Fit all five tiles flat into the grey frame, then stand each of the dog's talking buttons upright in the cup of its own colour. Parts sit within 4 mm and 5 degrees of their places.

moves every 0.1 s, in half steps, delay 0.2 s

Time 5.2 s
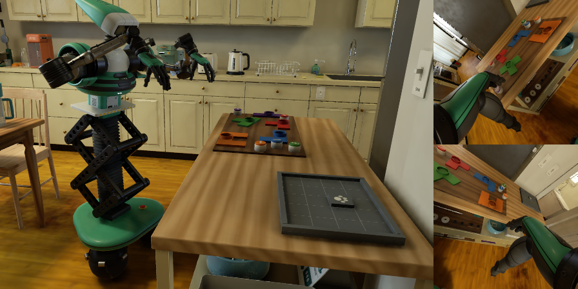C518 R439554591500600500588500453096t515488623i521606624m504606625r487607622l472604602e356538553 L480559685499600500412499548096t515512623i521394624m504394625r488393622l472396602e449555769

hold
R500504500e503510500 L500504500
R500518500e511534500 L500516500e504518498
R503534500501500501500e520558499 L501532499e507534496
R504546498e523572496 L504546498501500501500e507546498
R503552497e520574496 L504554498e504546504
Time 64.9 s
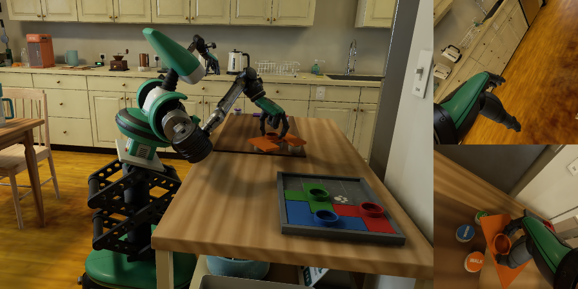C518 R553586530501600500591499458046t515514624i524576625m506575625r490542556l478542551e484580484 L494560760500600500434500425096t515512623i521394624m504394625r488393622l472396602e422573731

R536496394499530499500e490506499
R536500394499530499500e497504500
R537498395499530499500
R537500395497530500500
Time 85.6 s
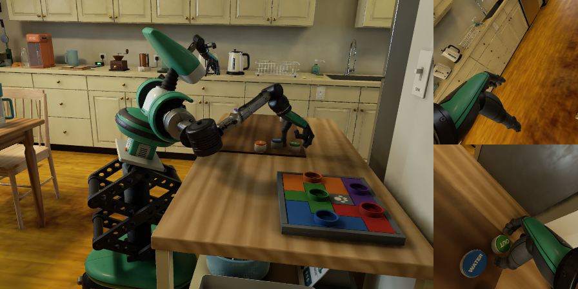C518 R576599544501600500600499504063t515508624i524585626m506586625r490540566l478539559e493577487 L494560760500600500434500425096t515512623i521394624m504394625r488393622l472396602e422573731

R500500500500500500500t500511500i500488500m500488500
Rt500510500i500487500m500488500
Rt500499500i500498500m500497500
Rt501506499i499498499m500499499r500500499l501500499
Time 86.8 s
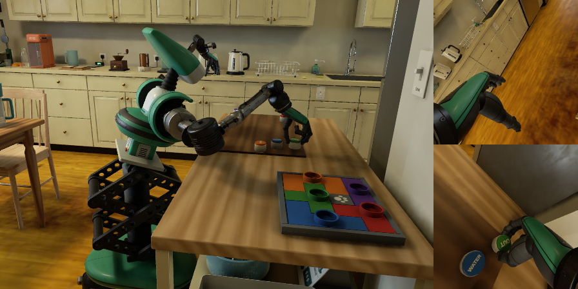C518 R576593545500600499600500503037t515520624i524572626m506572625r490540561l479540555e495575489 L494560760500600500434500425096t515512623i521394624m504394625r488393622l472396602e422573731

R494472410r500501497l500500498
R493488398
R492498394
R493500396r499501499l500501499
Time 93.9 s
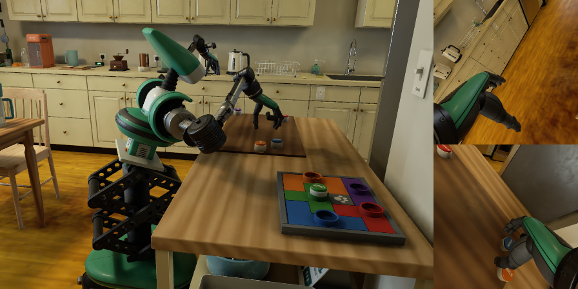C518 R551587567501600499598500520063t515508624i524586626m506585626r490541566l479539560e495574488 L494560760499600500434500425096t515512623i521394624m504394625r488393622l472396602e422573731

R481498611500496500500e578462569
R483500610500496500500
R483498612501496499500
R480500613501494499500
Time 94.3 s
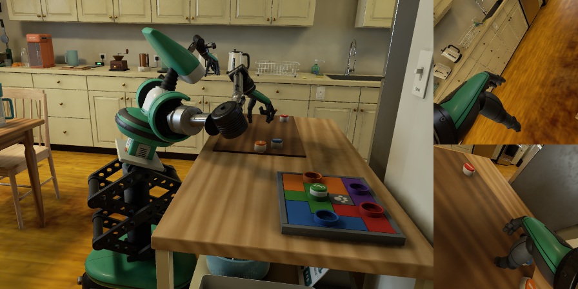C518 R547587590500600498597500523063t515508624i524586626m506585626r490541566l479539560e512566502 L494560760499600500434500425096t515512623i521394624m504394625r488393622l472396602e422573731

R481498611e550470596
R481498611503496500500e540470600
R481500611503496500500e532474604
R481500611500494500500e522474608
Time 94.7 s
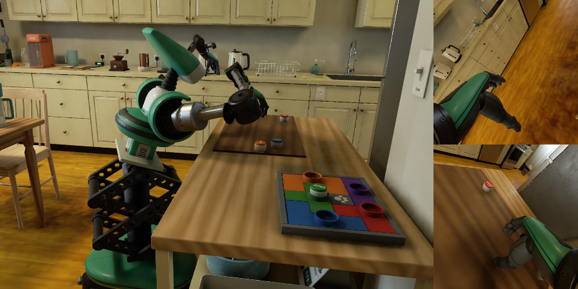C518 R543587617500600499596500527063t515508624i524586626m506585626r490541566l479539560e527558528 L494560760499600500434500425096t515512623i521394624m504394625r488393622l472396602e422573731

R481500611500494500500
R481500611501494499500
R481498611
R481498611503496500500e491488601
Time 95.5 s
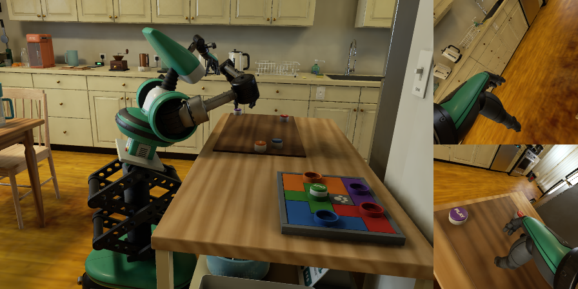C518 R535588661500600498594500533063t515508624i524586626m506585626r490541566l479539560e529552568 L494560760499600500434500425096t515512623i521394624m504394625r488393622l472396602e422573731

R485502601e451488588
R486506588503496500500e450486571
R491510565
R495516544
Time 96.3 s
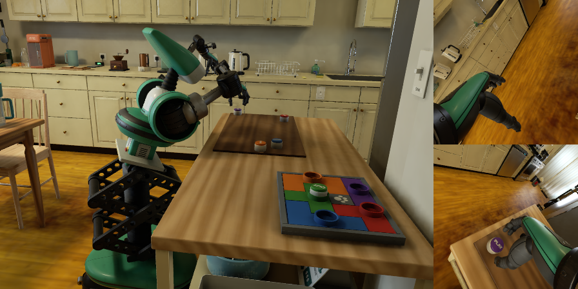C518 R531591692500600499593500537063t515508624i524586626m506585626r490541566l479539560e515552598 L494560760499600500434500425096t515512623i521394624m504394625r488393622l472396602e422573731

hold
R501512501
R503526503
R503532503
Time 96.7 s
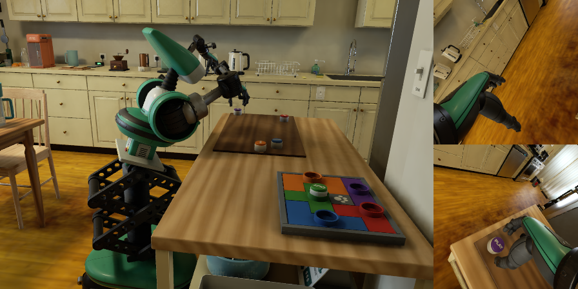C518 R531592692501600499593500537063t515508624i524586626m506585626r490541566l479539560e515552597 L494560760500600500434500425096t515512623i521394624m504394625r488393622l472396602e422573731

R501526501
R500518500
R499510499
R500504497
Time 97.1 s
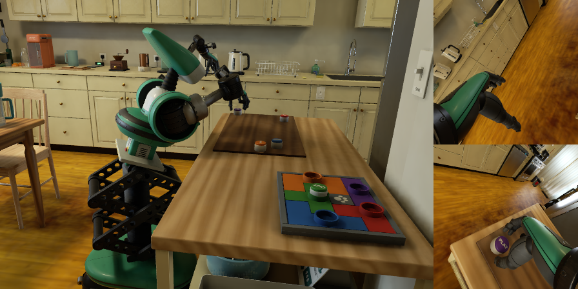C518 R531598692500600499593500537063t515508624i524586626m506585626r490541566l479539560e516555598 L494560760499600500434500425096t515512623i521394624m504394625r488393622l472396602e422573731

hold
R500500500
hold
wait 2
Rt500506500i500496500m500494500
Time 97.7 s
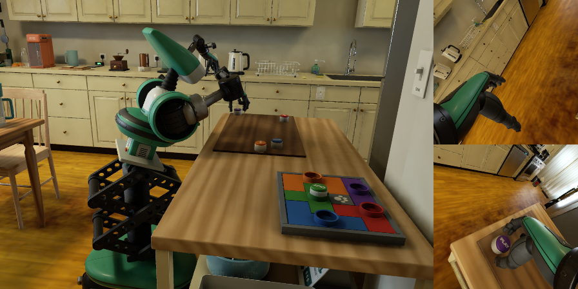C518 R531599692500600499593500537063t515508624i524586626m506585626r490541566l479539560e517555598 L494560760500600500434500425096t515512623i521394624m504394625r488393622l472396602e422573731

R500500500501502499500t500511500i500491500m500489500
Rt500512500i500490500m500488500
R499500499500500500500t500511500i500489500m501487500
Rt500510500i500487500m501487500
Rt500497500i500486500m500500499
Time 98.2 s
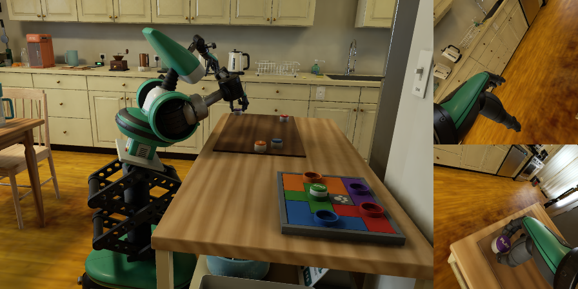C518 R531599692501600500593499537042t515518625i524577626m506574626r490541566l479539560e517555598 L494560760499600500434500425096t515512623i521394624m504394625r488393622l472396602e422573731

R500500500t500504499i499498499m500497498
Rt501513497i499498498m499496497r500500497l500500498
Rt502519497m500494498
Rt501513498i499497499m500495499r500500497l501500497
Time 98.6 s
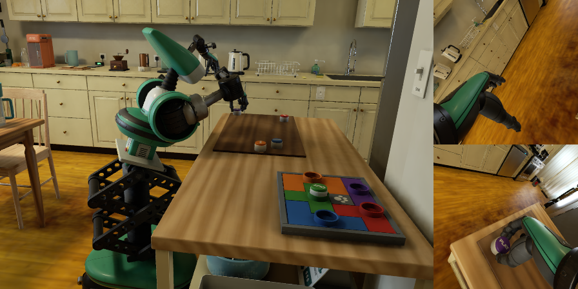C518 R531599692501600499593500537039t515516625i524570626m506570625r490541566l479539560e517555598 L494560760500600500434500425096t515512623i521394624m504394625r488393622l472396602e422573731

R500492500t501513498i499494499m500494499r500500497
R500482500m500493498r500500497l501500498
R499464499r500500497l500500498
R499444499r500500497l500500498e486472501
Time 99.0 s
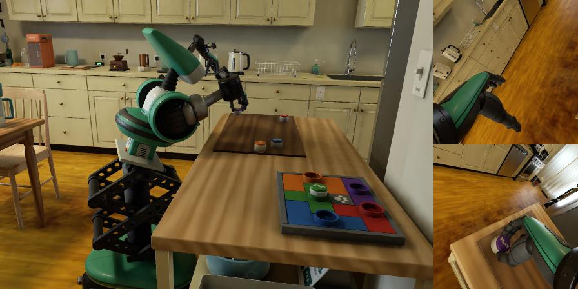C518 R531598692501600499593500537037t516519624i524572626m506571625r490541562l479539556e516555598 L494560760499600500434500425096t515512623i521394624m504394625r488393622l472396602e422573731

R503438479500502500500
R515448443500506500500r500501497l500501498
R527468413500510500500
R533484397500514500500t500515497i499493498m500492497l500501498e543484409
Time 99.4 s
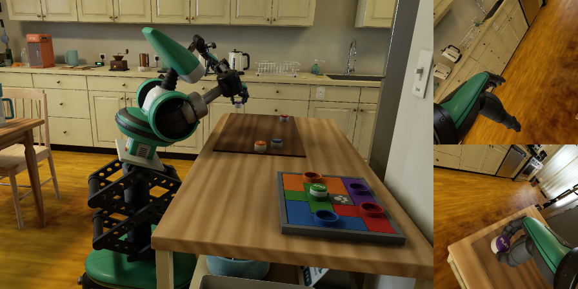C518 R532587687501600499594499535037t516519624i524572626m506571625r490541559l479540554e517549593 L494560760500600500434500425096t515512623i521394624m504394625r488393622l472396602e422573731

R533496391500514500500t500516496i499492498m500491497r499501498e539486405
R531498393499514501500t501518496l500501499
R531498393499514501500l500501499
R530500391499514501500r500501499
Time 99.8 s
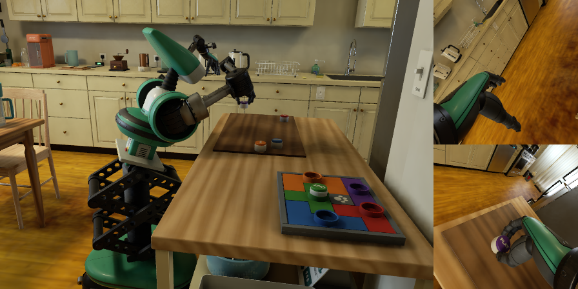C518 R539585665501600500597499526037t515519624i524571625m507571625r490542557l478541552e525547574 L494560760499600500434500425096t515512623i521394624m504394625r488393622l472396602e422573731

R531500390499514501500e516506406
R533500391499514501500e508504403
R533500391497514500500e501504402
R531500390497514500500
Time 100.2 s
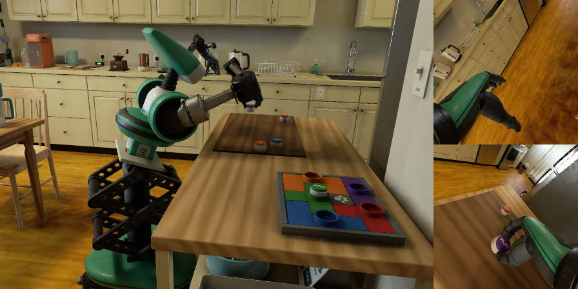C518 R546585643501600500599499516037t515519624i524571625m507571625r490543556l478542551e529548554 L494560760500600500434500425096t515512623i521394624m504394625r488393622l472396602e422573731

R531498393499514501500
R531500393499514501500
R533500391500514500500e478518412
R531500393499514499500
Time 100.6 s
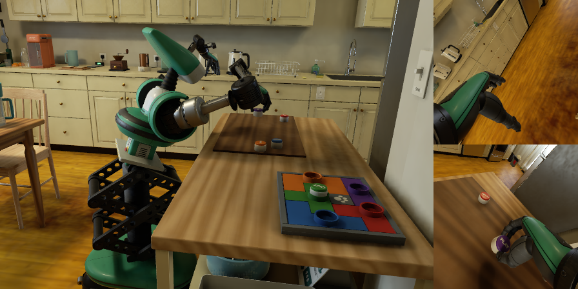C518 R551585623501600500600499508037t515519624i524571625m507571625r490543556l478542551e528550539 L494560760500600500434500425096t515512623i521394624m504394625r488393622l472396602e422573731

R530498391499514501500
R531498393499512501500
R531500393499512501500
R530500394499514499500e456526429
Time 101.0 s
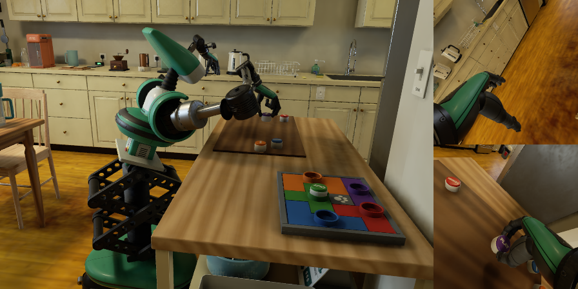C518 R558585600501600500600499498037t515519624i524571625m507571625r490543556l478542551e523556520 L494560760500600500434500425096t515512623i521394624m504394625r488393622l472396602e422573731

R530500394499514499500e452524434
R530498394499514501500
R531498393499514501500
R531500393499514499500
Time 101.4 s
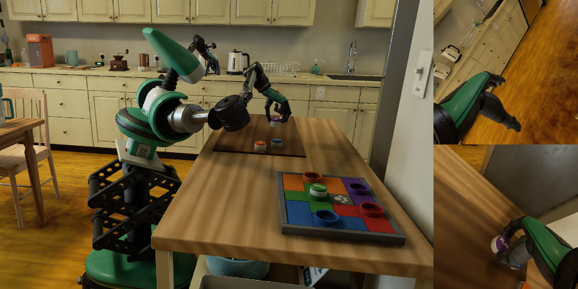C518 R565585578501600499599499488037t515519624i524571625m507571625r490543556l478542551e514562505 L494560760500600500434500425096t515512623i521394624m504394625r488393622l472396602e422573731

R531500393499514499500
R530500394500514500500
R530498394500514500500
R530498394500512500500
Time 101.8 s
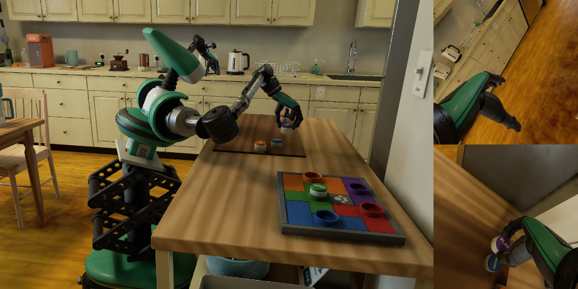C518 R572585552501600499597499477037t515519624i524571625m507571625r490543556l478542551e503570494 L494560760500600500434500425096t515512623i521394624m504394625r488393622l472396602e422573731

R530500394499512499500
R530500394497514500500
R531498393499514499500
R531498393500514500500
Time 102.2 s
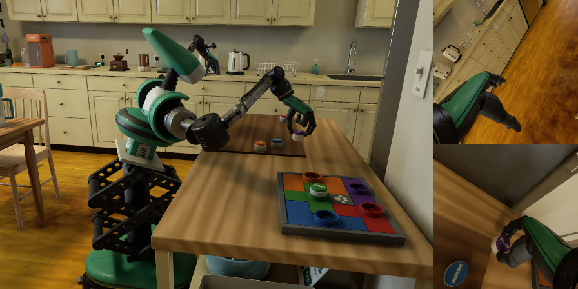C518 R578585533501600499595499469037t515519624i524571625m507571625r490543556l478542551e497573490 L494560760500600500434500425096t515512623i521394624m504394625r488393622l472396602e422573731

R530500394500514500500
R530500394499514499500
R530500394499514499500
R530500394499514499500
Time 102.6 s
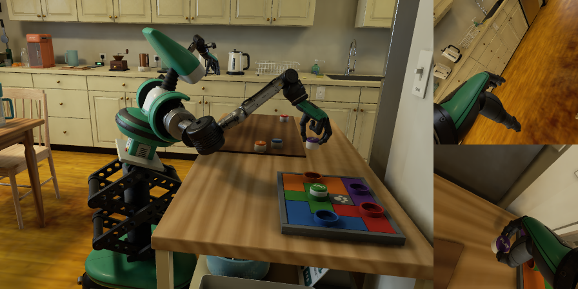C518 R585585510500600499592500460037t515519624i524571625m507571625r490543556l478542551e494575488 L494560760500600500434500425096t515512623i521394624m504394625r488393622l472396602e422573731

R532498396499514499500
R532498396499512499500
R532498396499512499500
R532498396499514499500e526482516
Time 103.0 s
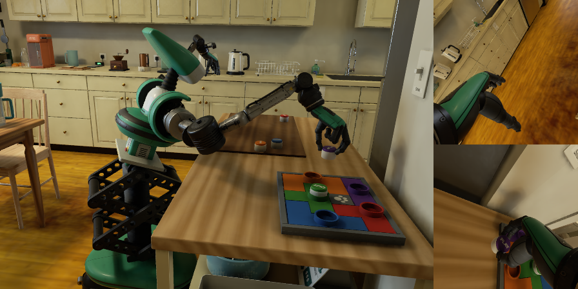C518 R592585485500600499587499450037t515519624i524571625m507571625r490543556l478542551e495575489 L494560760500600500434500425096t515512623i521394624m504394625r488393622l472396602e422573731

R532500398499514499500e530476520
R530502403499514499500e536472528 Le500500503
R525510417499512499500e538478530
R522516438497508497500e528486523
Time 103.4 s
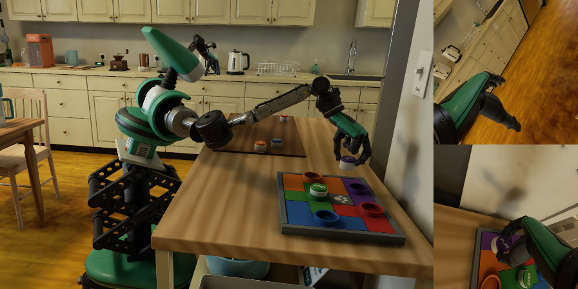C518 R598585463499600499581500442037t515519624i524571625m507571625r490543556l478542551e502570493 L494560760500600500434500425096t515512623i521394624m504394625r488393622l472396602e421572731

R514518464497504497500
R506514484
R501510496
hold
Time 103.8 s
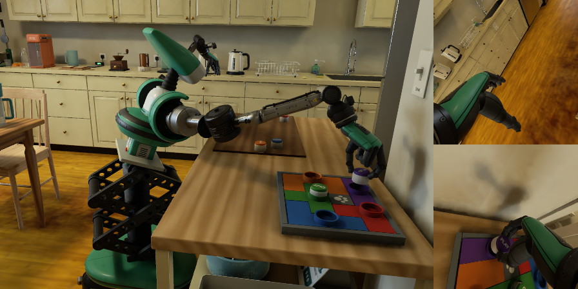C518 R601589454500600498579499439037t515519624i524571625m507571625r490543556l478542551e506568496 L495560760499600500434500425096t515512623i521394624m504394625r488393622l472396602e422573731

R501502501
hold
hold
hold
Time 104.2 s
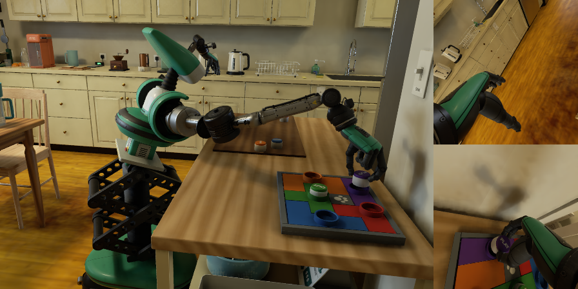C518 R601590453500600498579499439037t515519624i524571625m507571625r490543556l478542551e506569496 L494560760499600500434500425096t515512623i521394624m504394625r488393622l472396602e422573731

hold
hold
R500498503
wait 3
R497502500
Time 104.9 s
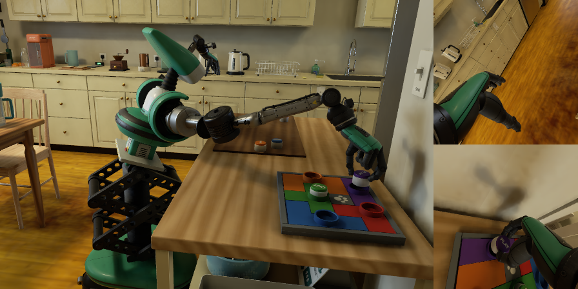C518 R601590454500600498579498439037t515519624i524571625m507571625r490543556l478542551e506569496 L494560760499600500434500425096t515512623i521394624m504394625r488393622l472396602e422573731

R494504503499500499500
R496504502
R497502500
R500508500
R500516500
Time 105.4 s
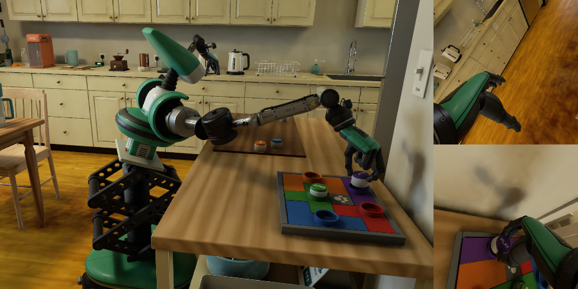C518 R601591454501600497579497439037t515519624i524571625m507571625r490543556l478542551e504570495 L494560760499600500434500425096t515512623i521394624m504394625r488393622l472396602e422573731

R499520499
R499518499
R500516500
R500510500
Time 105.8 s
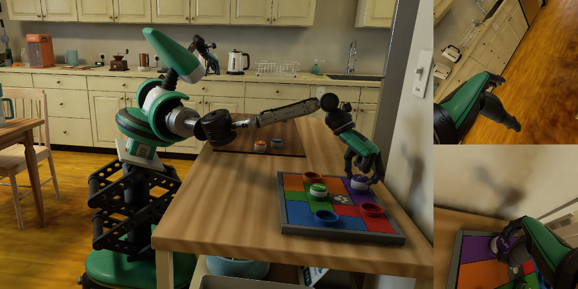C518 R601594454501600497579498439037t515519624i524571625m507571625r490543556l478542551e503571494 L494560760499600500434500425096t515512623i521394624m504394625r488393622l472396602e422573731

hold
R499502499
hold
hold
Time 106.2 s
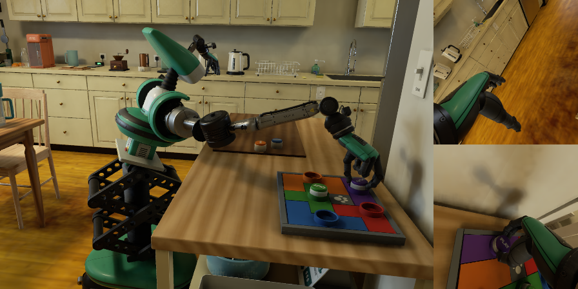C518 R601596454501600497579498439037t515519624i524571625m507571625r490543556l478542551e503572493 L494560760500600500434500425096t515512623i521394624m504394625r488393622l472396602e422573731

Rt500513498i499495499m500493498
R500500500t500504500i500498500m500497500
R500498500t500499500i500501500m500501500
R500496500t500499500i500501500m500501500
R500490500t500499500i500502500m500502500
R500482500t500498500i500502500m500502500
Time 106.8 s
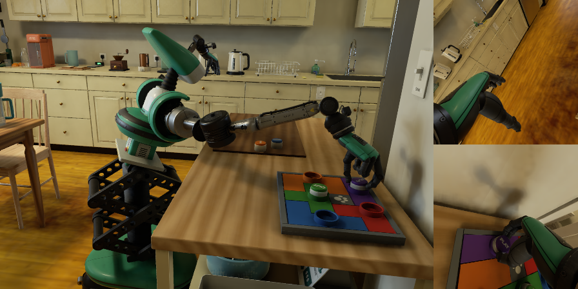C518 R601596454501600497579498439040t515517624i524573625m507572625r490543556l478542551e503572493 L494560760499600500434500425096t515512623i521394624m504394625r488393622l472396602e422573731

R499468504t500495500i500506500m500507500r500499501l500499501
R498460514t500490500i500511500m500512500r500497503
R497468544499496501500t500492500i499510500m500511500r500498506l501498505
R496480575499492501500l501499504
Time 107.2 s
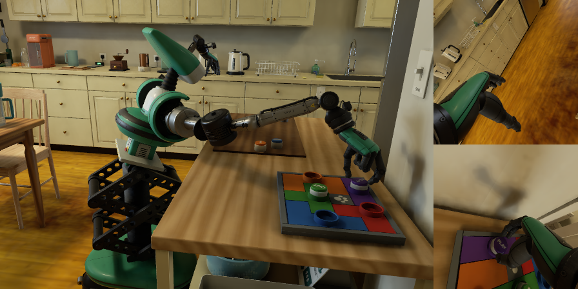C518 R601590455501600497579498439052t515512624i524579626m507579625r490541557l478541552e504570494 L494560760500600500434500425096t515512623i521394624m504394625r488393622l472396602e422573731

R494490598500490500500r500500503l501498504
R491496609501490499500i500501500r500500502l500499504
R491500615501490501500r500500502
R493500616501488501500r500500502
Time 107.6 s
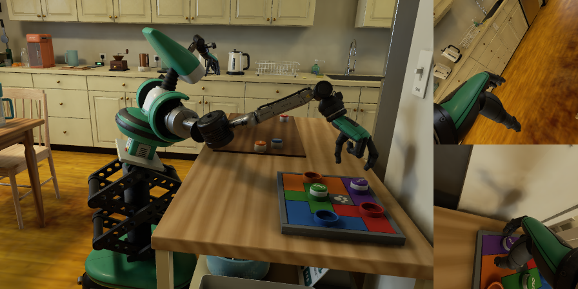C518 R600587471501600496582497443063t515507624i523585625m507586625r490540562l479539556e501572492 L494560760499600500434500425096t515512623i521394624m504394625r488393622l472396602e422573731

R493500616501488501500r500500502
R493500616501488501500r500500502
R493500616501488501500r500500502
R493500616501488501500l501500501e517488514
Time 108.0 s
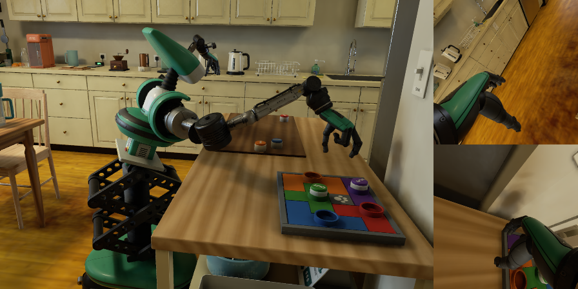C518 R598587498502600496587497451064t515507624i524586626m507586625r490540565l478539559e500573491 L494560760499600500434500425096t515512623i521394624m504394625r488393622l472396602e422573731

R493500616501490501500e522486518
R493500616501490501500e525482520 Le496498502
R493502613501488501500e526486525
R493498613501488501500e532484527
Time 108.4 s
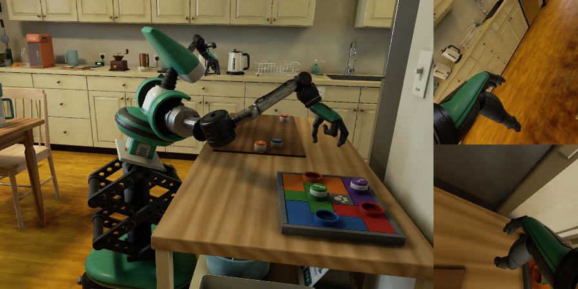C518 R597587520502600497590497457064t515507624i524586626m507586625r490540566l479539560e503571493 L494560760500600500434500425096t515512623i521394624m504394625r488393622l472396602e422573731

R493498616501488501500e535482533
R493496616503488500500e537478537
R493498613501490501500
R493500613500490500500
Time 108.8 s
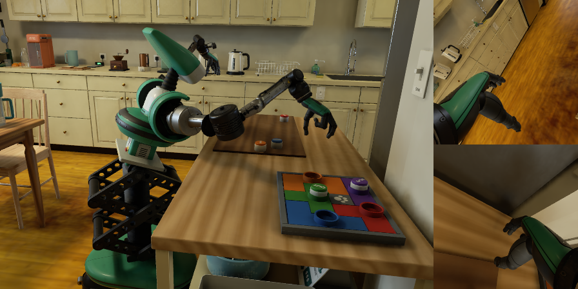C518 R595587547501600498594498466064t515507624i524586626m507586625r490540566l479539560e512566501 L494560760499600500434500425096t515512623i521394624m504394625r488393622l472396602e422573731

R493500613500488500500
R493500613501488499500
R491498615503488500500e535478562
R493498616501488501500e535476565
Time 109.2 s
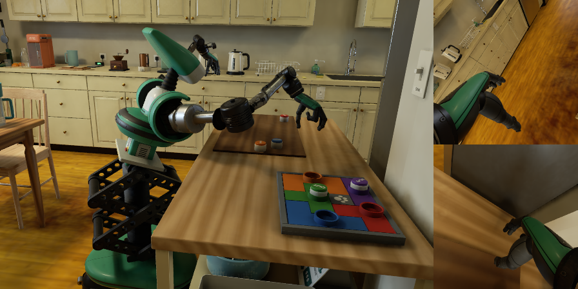C518 R594588568501600498596498473064t515507624i524586626m507586625r490540566l479539560e518564509 L494560760499600500434500425096t515512623i521394624m504394625r488393622l472396602e422573731

R494498615500488500500e534480572
R493500613501490499500e531484575
R493500613501490499500e527488580
R491498615500488500500e524490585
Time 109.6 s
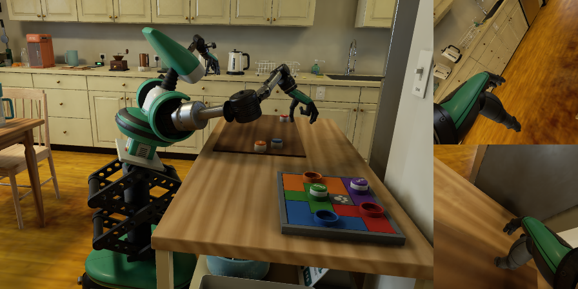C518 R592588595501600498598499481064t515507624i524586626m507586625r490540566l479539560e528559527 L494560760499600500434500425096t515512623i521394624m504394625r488393622l472396602e422573731

R491500615501488501500e520490590
R491500615503488500500e512488587
R493498613501490499500
R493496613501490499500
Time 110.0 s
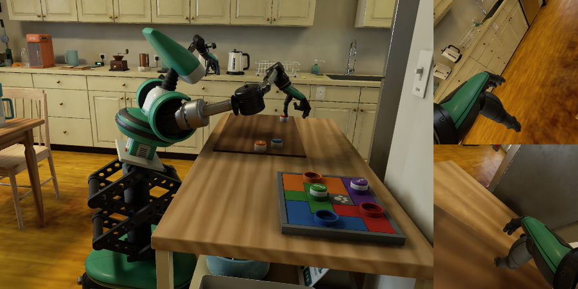C518 R591588620500600499599500490064t515507624i524586626m507586625r490540566l479539560e532556546 L494560760499600500434500425096t515512623i521394624m504394625r488393622l472396602e422573731

R491500615501488499500
R493500613501488499500
R493502605501490499500
R493506592501492499500e475504589
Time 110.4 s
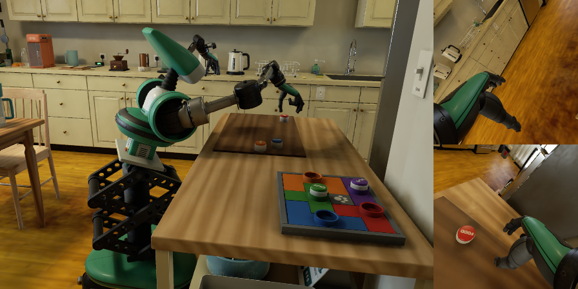C518 R590588641500600499600500497064t515507624i524586626m507586625r490540566l479539560e532556562 L494560760499600500434500425096t515512623i521394624m504394625r488393622l472396602e422573731

R495512567501492499500e480504563
R497518544
R501518520
R502510507
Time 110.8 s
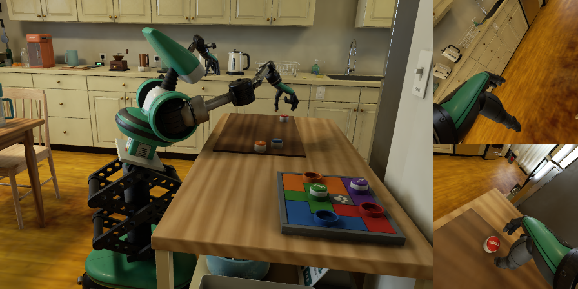C518 R588590659500600499600500503064t515507624i524586626m507586625r490540566l479539560e527558583 L494560760499600500434500425096t515512623i521394624m504394625r488393622l472396602e422573731

R501504499
hold
hold
hold
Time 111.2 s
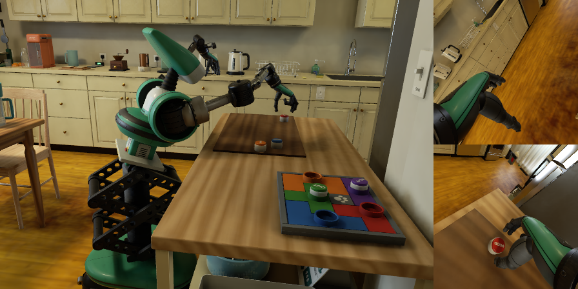C518 R588592660501600500600499503064t515507624i524586626m507586625r490540566l479539560e527558583 L494560760500600500434500425096t515512623i521394624m504394625r488393622l472396602e422573731

R503512497
R506524497
R506532497
R501528499
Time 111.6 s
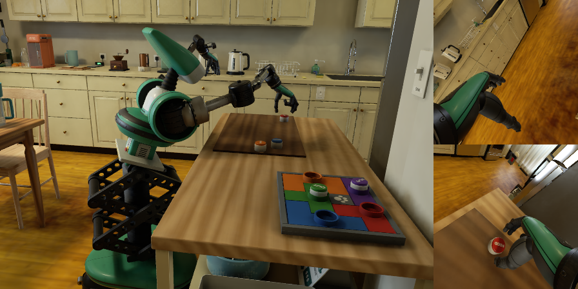C518 R589594660501600500600499503064t515507624i524586626m507586625r490540566l479539560e527559583 L494560760500600500434500425096t515512623i521394624m504394625r488393622l472396602e422573731

R500520500
R500510500
R499506499
hold
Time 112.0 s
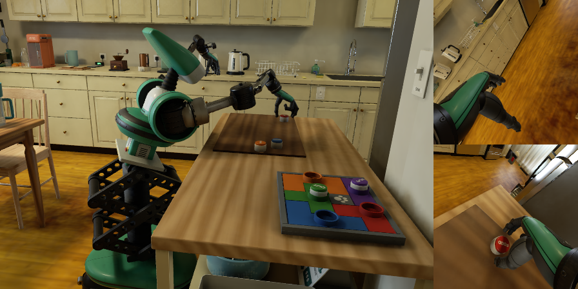C518 R589599660501600500600499503064t515507624i524586626m507586625r490540566l479539560e528562582 L494560760499600500434500425096t515512623i521394624m504394625r488393622l472396602e422573731

hold
R500498500
Rt500503500i500498500m500497500
R500500500t500508500i500492500m500492500
Rt500512500i500488500m500488500
Rt500511500i500488500m500488500
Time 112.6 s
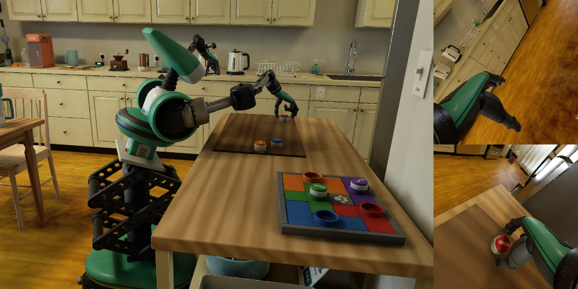C518 R589599660501600500600499503061t515509624i524585626m507584625r490540566l479539560e528562582 L494560760499600500434500425096t515512623i521394624m504394625r488393622l472396602e422573731

Rt500510500i500488500m500488500
Rt500510500i500487500m500488500
Rt500502499i500498499m500499499
Rt501510498i499498498m499499498r500500498l500501498
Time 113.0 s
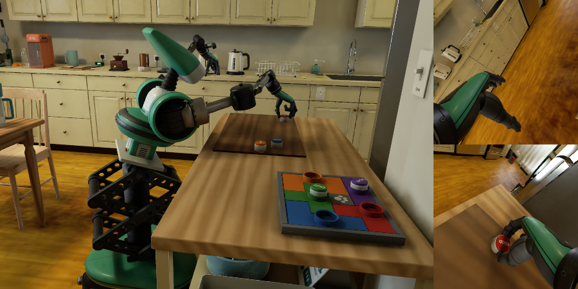C518 R590600660501600500600499503038t515518625i524572626m507571626r490540566l479539560e528562582 L494560760499600500434500425096t515512623i521394624m504394625r488393622l472396602e422573731

Rt502518496i499496498m499497497r500500497l500500497
Rt502518496i499493498m500494497l501500497
Rt501518496i499490498m500491497r500500497l501500497
R499498499i499489498m500491498r500500497
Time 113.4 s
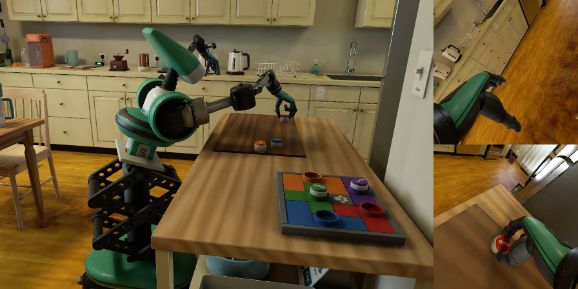C518 R590600660501600500600499503038t515519624i524572625m506571625r490540565l479539558e528562582 L494560760499600500434500425096t515512623i521394624m504394625r488393622l472396602e422573731

Rl500500498
Rr500500497l500500498
hold
Rr500501497l500501498
